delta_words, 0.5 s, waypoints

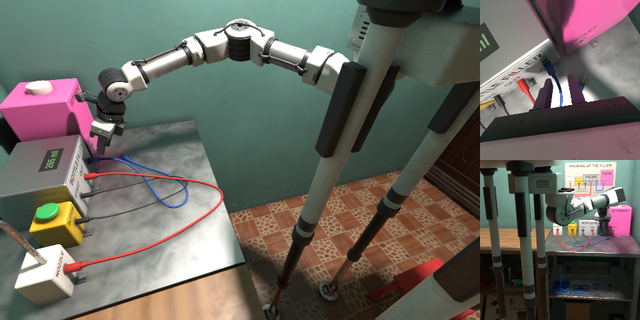R -405 460 583, -44 90 1, 1 0 100, 29. Base. Camera 550, 2 65 76, 100 -4 0

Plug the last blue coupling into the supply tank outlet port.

R right 43 down 2 away 34 cw 34 tipleft 1 B500500500
